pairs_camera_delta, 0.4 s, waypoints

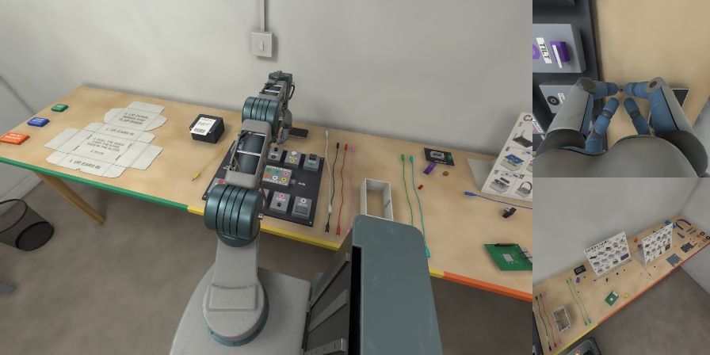R 55 -178 1034, -1 64 77, 87 -37 32, 21, tips 0 -20 157, 20 0 157, 0 20 157, -19 0 157. Base. Head -74 50. Camera 720, 0 -64 -77

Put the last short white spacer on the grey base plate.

position x=-1 y=+13 z=+16 rotation rx=+0.1 ry=+0.0 rz=+0.0 grip=+1 thumb thumb_x=+0 thumb_y=+0 thumb_z=+0 index index_x=+0 index_y=+0 index_z=+0 middle middle_x=+0 middle_y=+0 middle_z=+0 ring ring_x=+0 ring_y=+0 ring_z=+0 | base forward=+0 left=+0 turn_left=+0.0
